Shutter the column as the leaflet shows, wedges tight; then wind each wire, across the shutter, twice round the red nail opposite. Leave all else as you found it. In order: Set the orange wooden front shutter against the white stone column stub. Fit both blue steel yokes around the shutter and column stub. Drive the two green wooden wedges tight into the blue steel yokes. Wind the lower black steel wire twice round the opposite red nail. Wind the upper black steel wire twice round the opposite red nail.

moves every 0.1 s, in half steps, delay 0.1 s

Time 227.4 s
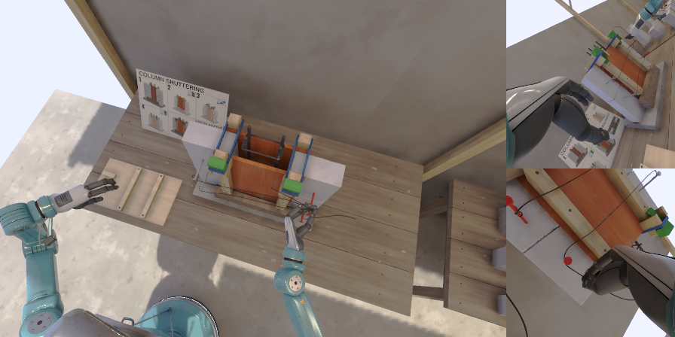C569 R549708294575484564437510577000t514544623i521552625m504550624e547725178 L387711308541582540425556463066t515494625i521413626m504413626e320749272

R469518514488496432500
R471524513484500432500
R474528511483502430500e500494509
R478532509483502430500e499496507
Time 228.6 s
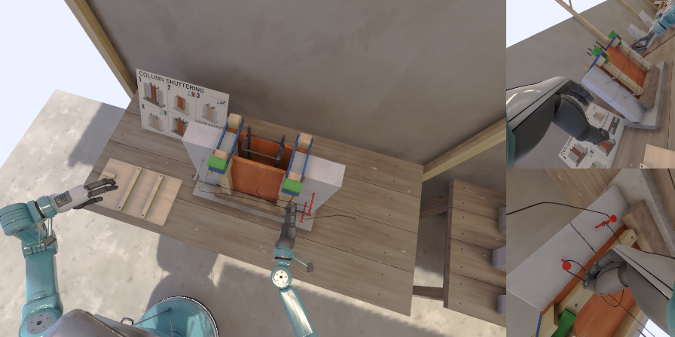C569 R538725299500442581522579557000t515543624i521551625m504549624e547727178 L387711308542582540425556463066t515494625i521413626m504413626e320749272

R519534493483500435500
R515524495488500459500
hold
hold
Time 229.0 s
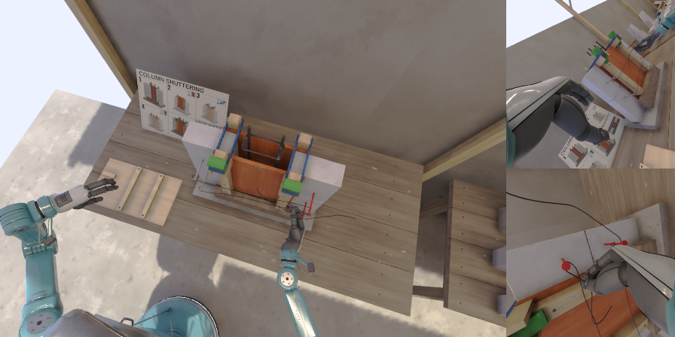C569 R539729298483451586546573551000t515543624i521551625m504549624e547726176 L387711308542582540425556463066t515494625i521413626m504413626e320749272

hold
R514514493498500487500
R528524484494498470500
R537526481490500454500
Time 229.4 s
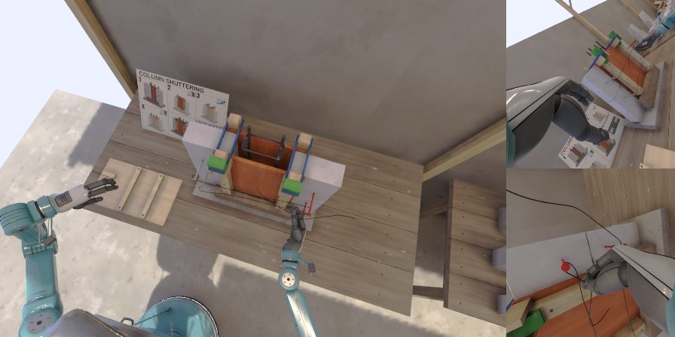C569 R541731297477455586554568550000t515543624i521551625m504549624e547727174 L387711308542582540426556463066t515494625i521413626m504413626e320749272

R543520483489502443500
R546512485489502434500
R546506488490504436500
R534502492493504459500
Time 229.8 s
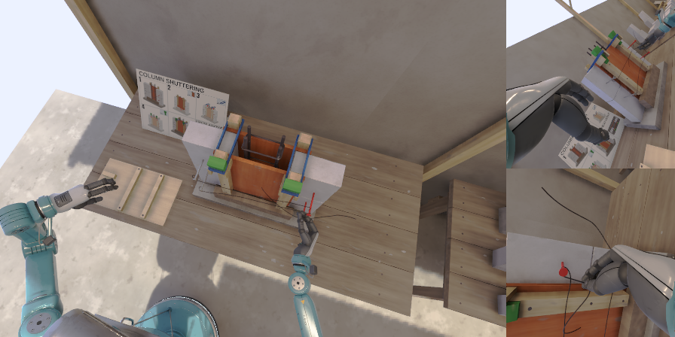C569 R548734295461477589579542545000t515543624i521551625m504549624e547726171 L387711308542582540426556463066t515494625i521413626m504413626e320749272

hold
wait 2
R509502495501502502500
hold
hold
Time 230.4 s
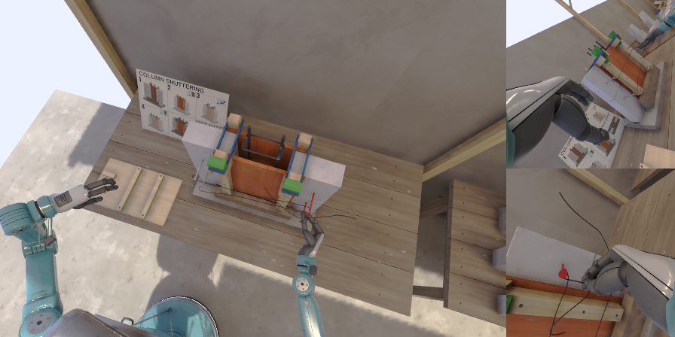C569 R549735294461481590582536544000t515543624i521551625m504549624e547726170 L387711308542582540426556463066t515494625i521413626m504413626e320749272

R502506499509502531500
R496510500519504560500
R489510501521504572500
R487508502520504575500e501504515
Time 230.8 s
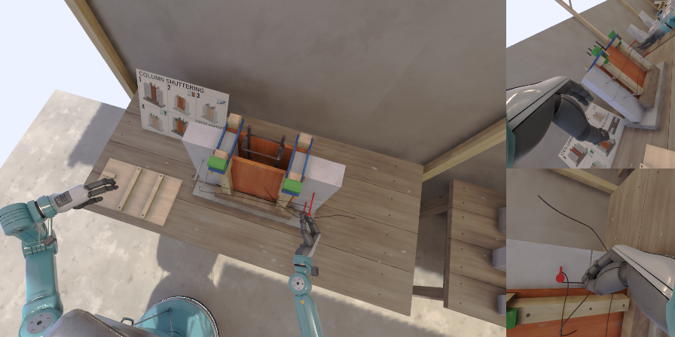C569 R548735294472461588568557547000t515543624i521551625m504549624e547728172 L387711308542582540425556463066t515494625i521413626m504413626e320749272

R486504503520502575500
R481500503520504575500
R475496504519504573500t502514495
R471492506517506572500
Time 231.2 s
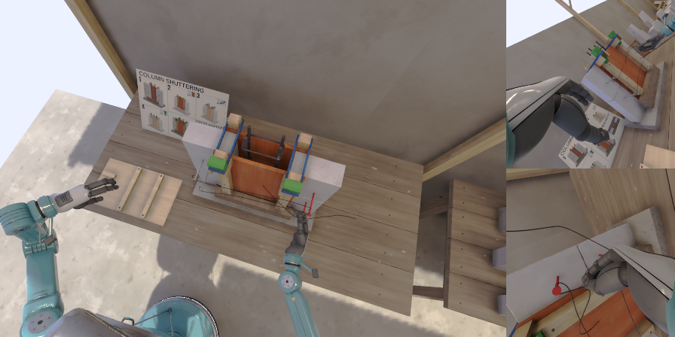C569 R545735295501441581532577555000t515545623i521552625m504549624e547729175 L387711308541582540425556463066t515494625i521413626m504413626e320749272

R468486507512506568500
R465480506508506563500
R463474507499504556500
R466474508490502552500
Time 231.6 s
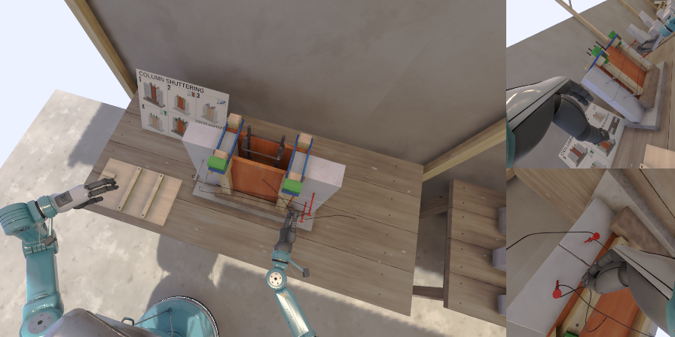C569 R539732296532445577497581559000t515545624i521552625m504549624e547729179 L387711308541582540425555463066t515494625i521413626m504413626e320749272

R466472508481500543500
R470476506477498534500
R479484504485496519500
hold
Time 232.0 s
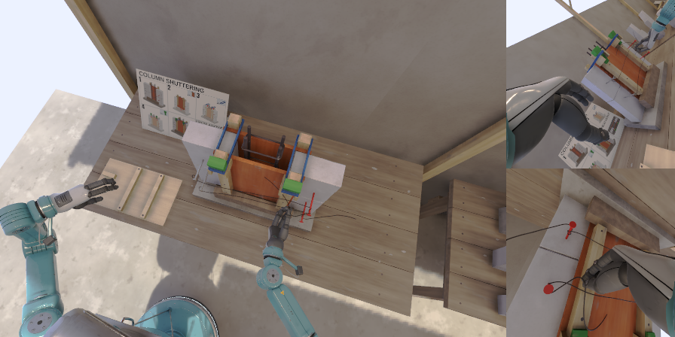C569 R533727297542464583476584548000t514545624i521552625m504549624e547724183 L387711308541582540425556463066t515494625i521413626m504413626e320749272

R503502501498500501500
hold
R500500500
hold
R493502490502498504500t502511496i499492497m500498499
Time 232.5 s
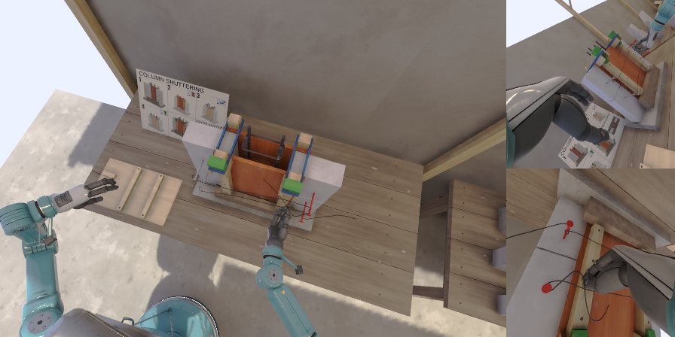C569 R534728297542465584475584548000t514545624i521552625m504549624e547724183 L387711308541582540425556463066t515494625i521413626m504413626e320749272

R481504471504496512500t501500499i499500499m500505501
R475504463508496521500t501488501i500511501m500510501
R474500471511498526500t501483501i500514501m500515501
R478494482513500534500i500511500
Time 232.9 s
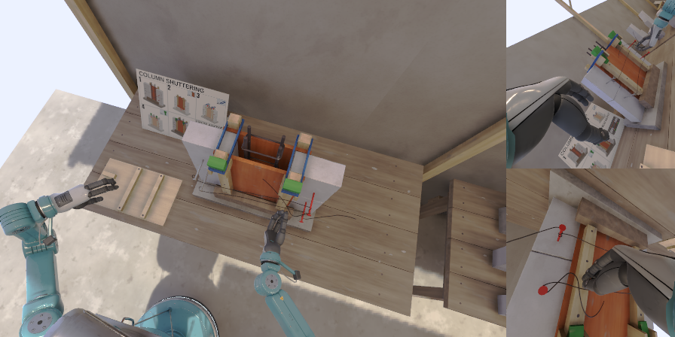C569 R530728292544466583466579550002t515540624i521557626m504556625e547725177 L387711308542582540425556463066t515494625i521413626m504413626e320749272

R481490489515502542500
R484486495516504546500i500501499
R485484497515506546500
R485480497515508546500
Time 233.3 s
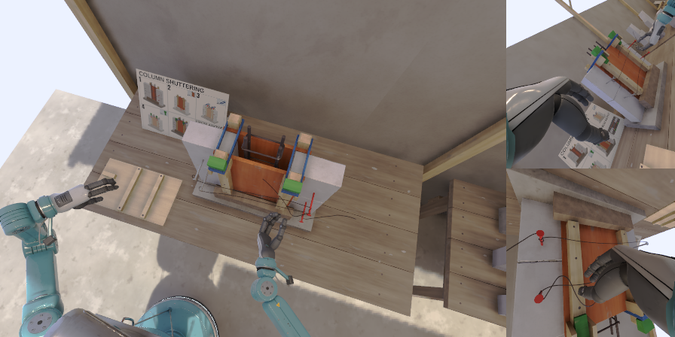C569 R526726290556473579446560559022t516528625i521565625m504565626e547726177 L387711308541582540425556463066t515494625i521413626m504413626e320749272

R485474497514506545500e501492506
R489478496511504535500
R495488498
R500498500502502504500
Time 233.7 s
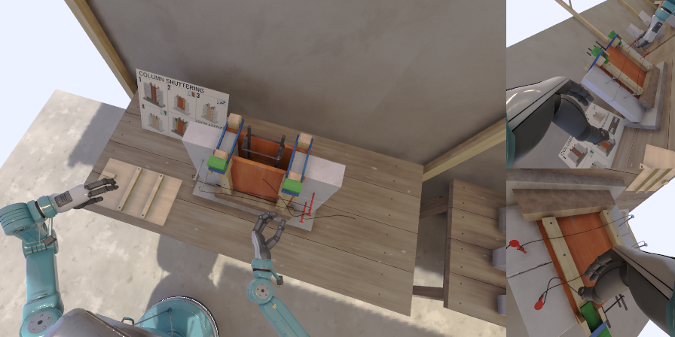C569 R524722289565483574434537566022t516528625i521565625m504565626e547725179 L387711308542582540425556463066t515494625i521413626m504413626e320749272

R500500500
hold
R501500502
R514496515
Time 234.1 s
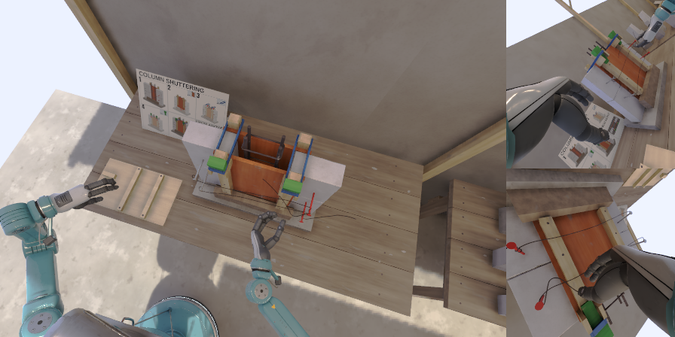C569 R524722289565483574435537566022t516528625i521565625m504565626e547725179 L387711308541582540425556463066t515494625i521413626m504413626e320749272

R527494527497500499500
R531492529
R527492527497502499500t500504500i500498501m500497500
R525492523496502500500t500506500i500496501m500494500
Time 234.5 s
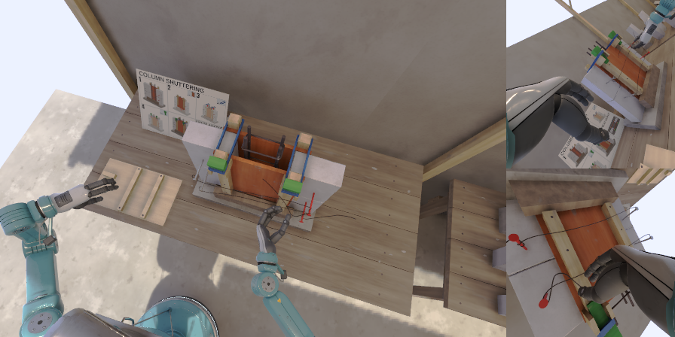C569 R530720294566484574435538566022t516528625i521565625m504565626e547724181 L387711308541582540425556463066t515494625i521413626m504413626e320749272

R522494522t500506500i500495500
R519494520497500499500t499506500i500493500m500494500
R515496517496502500500t499505500i500493500m500494500
R510498515496504500500t500505500i500494500m500494500
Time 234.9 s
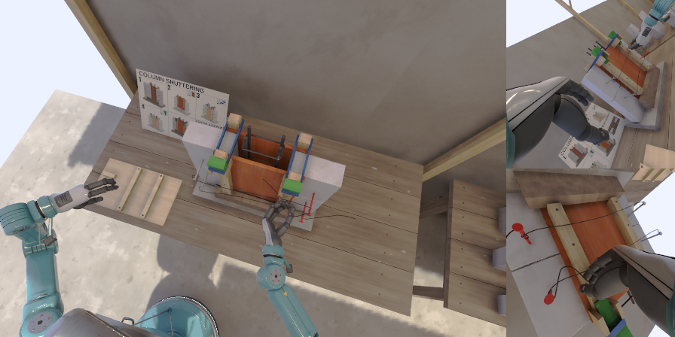C569 R534719299566486574436540565007t515536625i521558626m504558626e547723184 L387711308541582540425556463066t515494625i521413626m504413626e320749272

R504500512496504500500t500505499i500492499m500494499
R499502507496502500500t500506499m500495499
R498502505t500503499i500497499m500499499
R496502502t501507498i499496498m500498499
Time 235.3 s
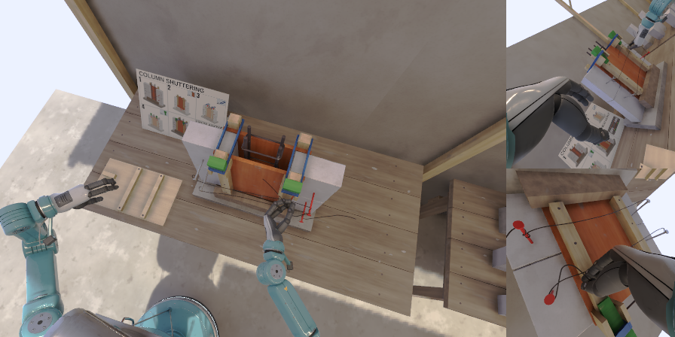C569 R534719301568488573437542565000t515541624i521552626m504551625e546723187 L387711308541582540425556463066t515494625i521413626m504413626e320749272

R496502497t501512496i499492497m500496499
R496500497t502515494i499490496m500495498
Ri499490496
Ri499490496
hold
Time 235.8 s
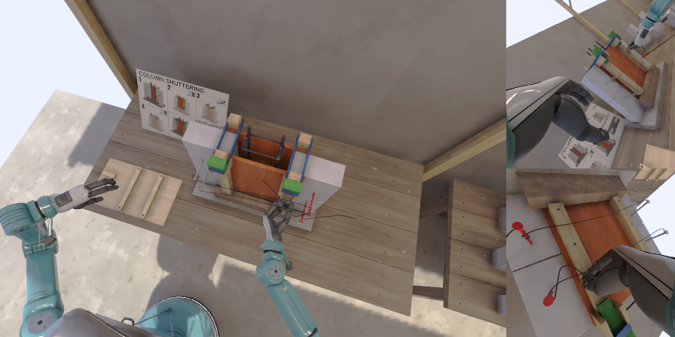C569 R534720300568488573437542565000t515544623i522551625m504549624e546723187 L387711308541582540425556463066t515494625i521413626m504413626e320749272

hold
R495500489503492496500
R494502479506484495500
R494502470511478495500
R494504465514474493500
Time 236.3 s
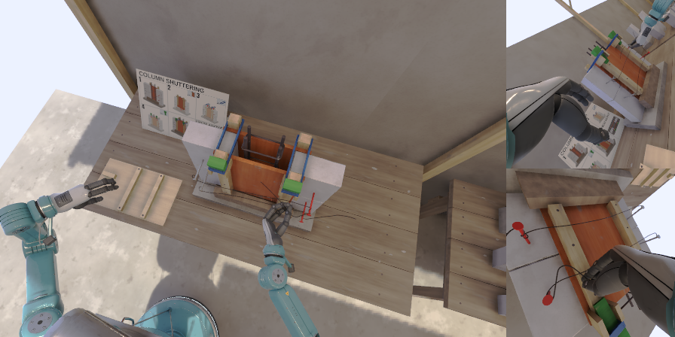C569 R533720297560483578432541561000t515544623i522551625m504549624e547724180 L387711308542582540425556463066t515494625i521413626m504413626e320749272

R494506462515474490500
R498508461515476490500
R498510465514480488500
R498510474511486490500
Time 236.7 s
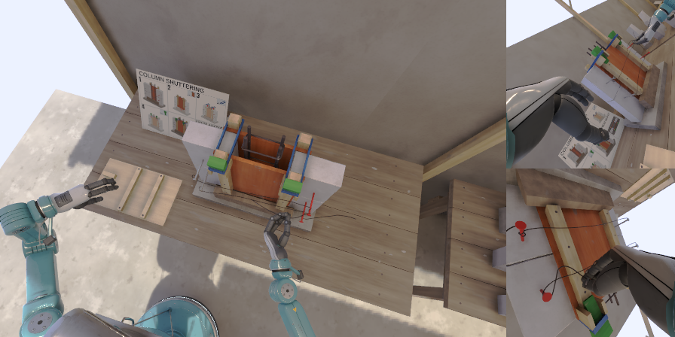C569 R531721289544470585425540553000t515544623i522551625m504548623e547725167 L387711308542582539425556463066t515494625i521413626m504413626e320749272

R497506486506492495500
hold
hold
hold
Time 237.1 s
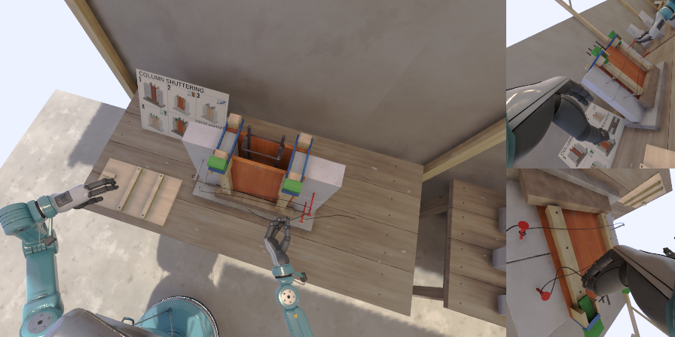C569 R531721288540467585424541551000t515544623i522551625m504548623e546725165 L387711308541582539425556463066t515494625i521413626m504413626e320749272

R490510503503510471500
R481520507508518445500
R478528509509518433500
R481528507505516430500
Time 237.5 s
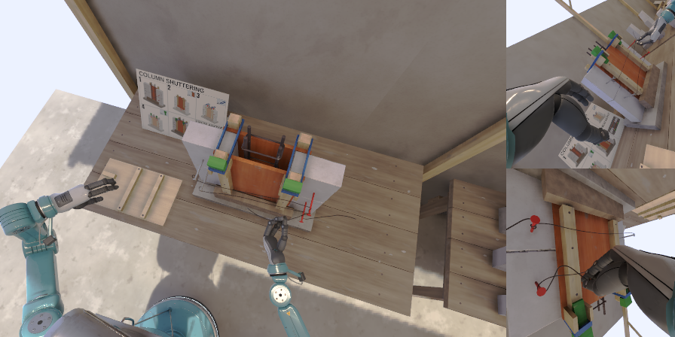C569 R528724289535452580445559560000t515544623i522551625m504548623e547727169 L387711308541582540425555463066t515494625i521413626m504413626e320749272

R486528507501514428500
R488530508498510429500
R492534506495508428500
R496538506493508429500e500502513
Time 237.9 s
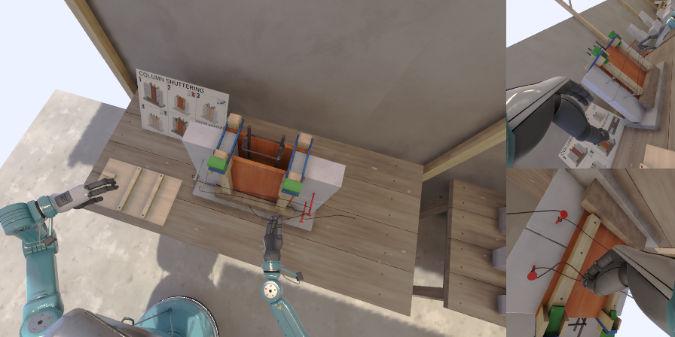C569 R525730290513439578486577562000t515544623i522551625m504548623e547730172 L387711308541582540425555463066t515494625i521413626m504413626e320749272

R503540505492508432500
R509538504493508438500
R517540503494508445500
R523538502493508447500
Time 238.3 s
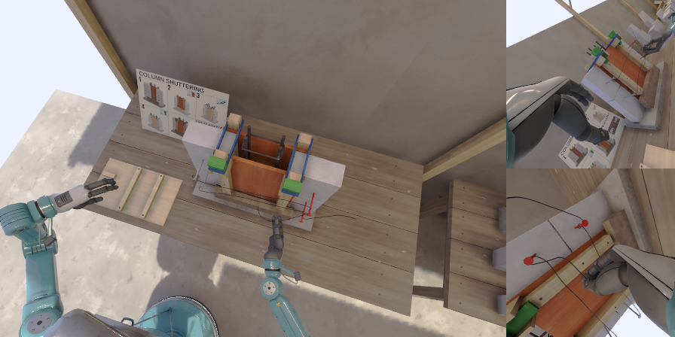C569 R526738291489443581526577558000t515545623i522551625m504548623e547731174 L387711308541582540425555463066t515494625i521413626m504413626e320749272

R531534500491506451500
R535528498492504457500
R523518497495502473500
Rt502511496
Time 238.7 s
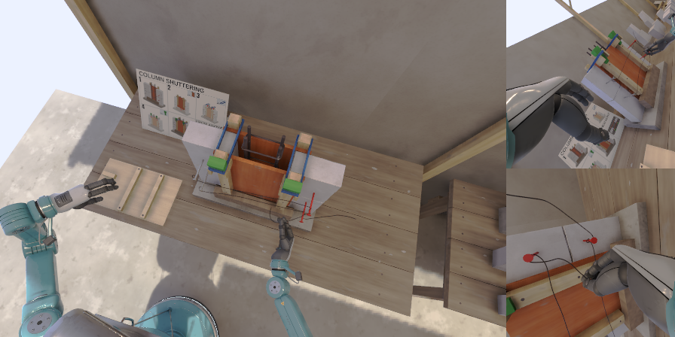C569 R531744291476452584550569553000t515545623i522551625m504549624e547731173 L387711308541582540425556463066t515494625i521413626m504413626e320749272

R502500499
R502500499
hold
R505496502501502502500
R513490503503506501500
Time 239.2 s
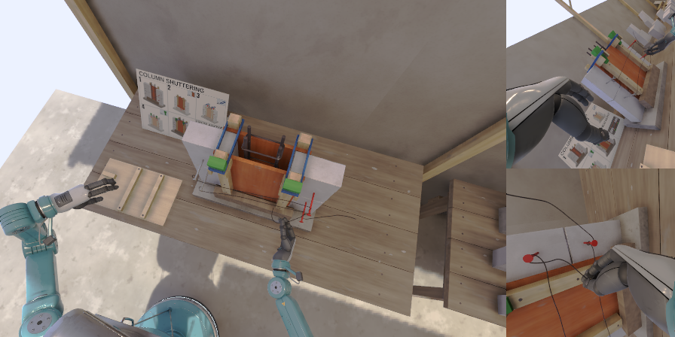C569 R532744291476452584550569553000t514545623i522551625m504549624e547731173 L387711308541582540425556463066t515494625i521413626m504413626e320749272

R521482505506506499500
R523480506507506496500
R525482505505506493500
R525482505504504487500
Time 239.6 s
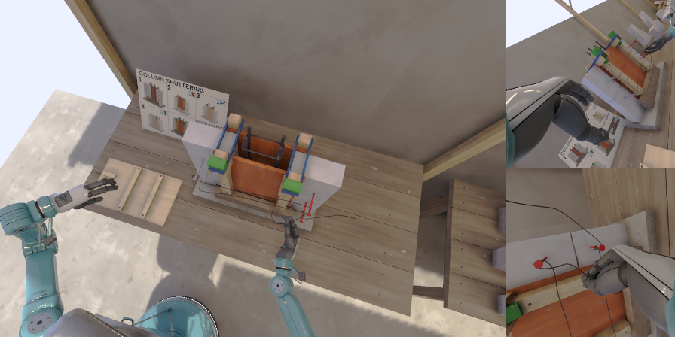C569 R537740292479449583554565553000t514545623i522551625m504549624e547731173 L387711308541582540425556463066t515494625i521413626m504413626e320749272

R526480507503502479500
R528480506503500471500
R526476507503498462500
R523476506502496456500
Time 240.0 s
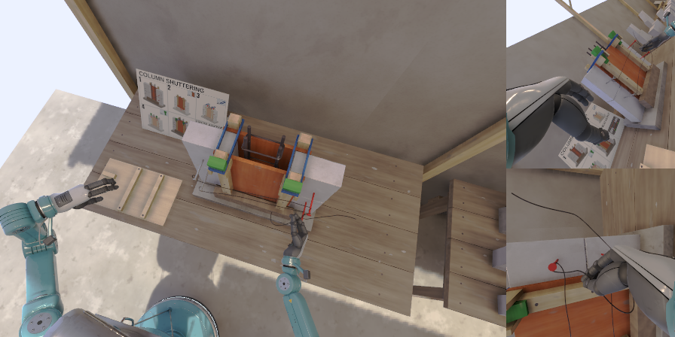C569 R542736294469453582566551555000t514545623i522551625m504549624e547730173 L387711308541582540425556463066t515494625i521413626m504413626e320749272

R522474507504494455500
R522474507508492458500
R520480508509490460500
R521492510506488459500
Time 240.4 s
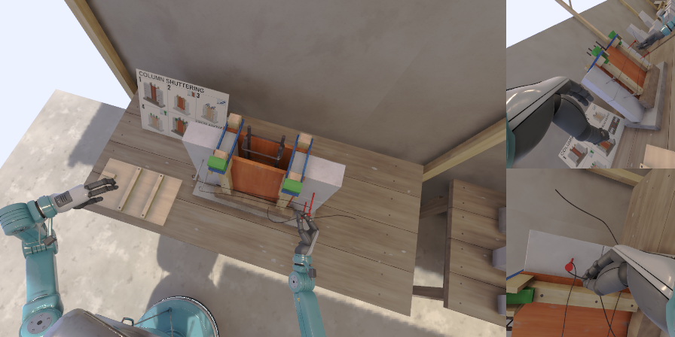C569 R545731295451462578575526561000t514546623i522551625m504549624e547731174 L387711308541582540425556463066t515494625i521413626m504413626e320749272

R522500509504490455500e501496520
R527500509500496451500
R523500506497498459500
R514502502498500479500
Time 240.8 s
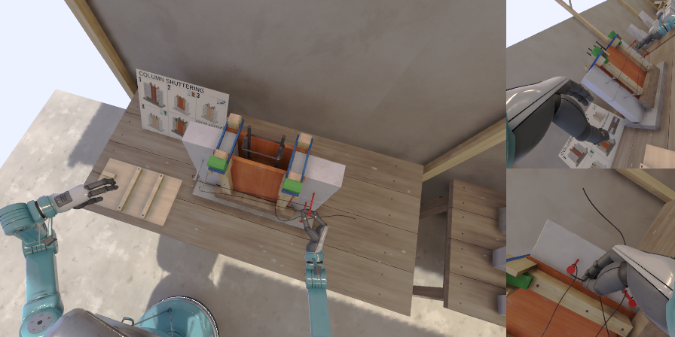C569 R549732297437480575577501564000t514545623i522550625m504549624e547730177 L387711308542582540426556463066t515494625i521413626m504413626e320749272

hold
hold
hold
R502500499504500500500t503509496i499493496m500499499
R500500500511500499500t502499499i499501499m500506501
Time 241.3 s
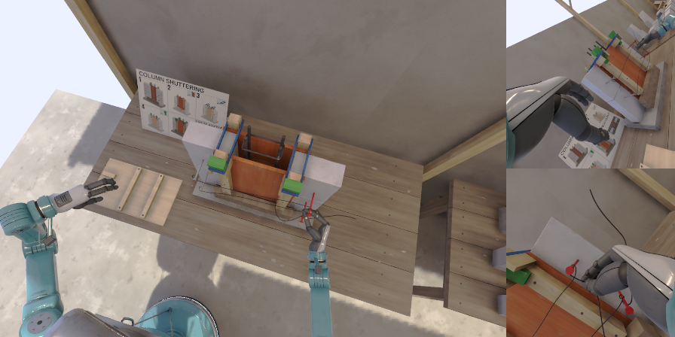C569 R550732297437481575577498564000t514545623i522550625m504549624e547730177 L387711308542582540425556463066t515494625i521413626m504413626e320749272

R501502497513502500500t501488501i500512501m500510501
R498502492514504502500t501484502i500514501m500510501
R494504483513510507500t501485501m500512501
R490504476512516514500t501489501i500506500
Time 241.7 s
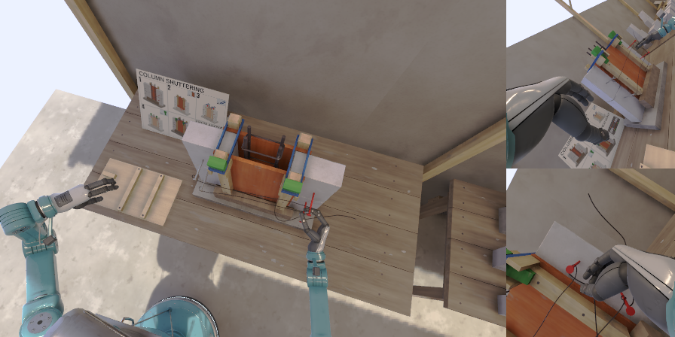C569 R549732295440472575579494561016t515530624i522563626m504560625e547732177 L387711308541582539425555463066t515494625i521413626m504413626e320749272

R486506471509522522500t501496500
R480510470508524529500t500501500
R470518468504522534500
R466526468499518538500
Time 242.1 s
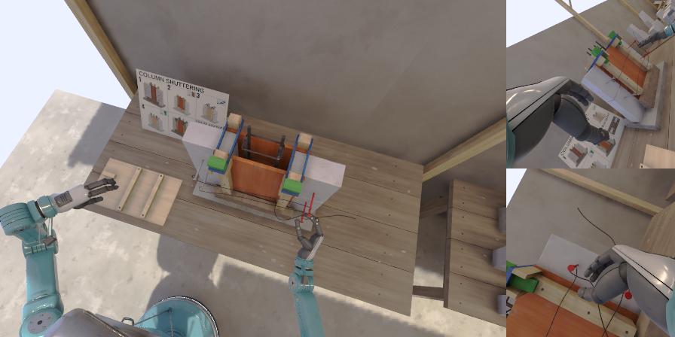C569 R546734289460458582588508547023t515527624i522565625m504566625e547733172 L387711308541582540425556463066t515494625i521413626m504413626e320749272

R461532472494516541500
R464536478485514541500
R467540483480510539500
R470544486476508537500
